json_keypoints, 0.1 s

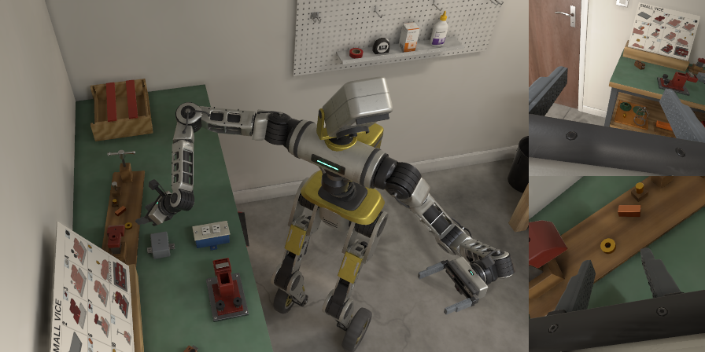R 451 -502 81, 17 -74 -65, -97 -22 0, 55. L 326 445 250, 82 -57 -7, -58 -81 -4, 110. Base. Camera 1241 494 1497, -59 -38 -71, -55 84 0
{"right": {"points": [430.9, -412.3, 158.3, 488.0, -493.2, 80.8, 414.8, -510.0, 80.8]}, "left": {"points": [228.1, 514.2, 258.6, 288.4, 392.3, 247.4, 363.6, 498.2, 253.2]}, "base": [0.0, 0.0, 0.000]}

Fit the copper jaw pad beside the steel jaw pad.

{"right": {"points": [433.3, -458.8, 142.9, 483.6, -544.8, 66.2, 409.3, -555.2, 65.8]}, "base": [0.1, 0.0, 0.000]}
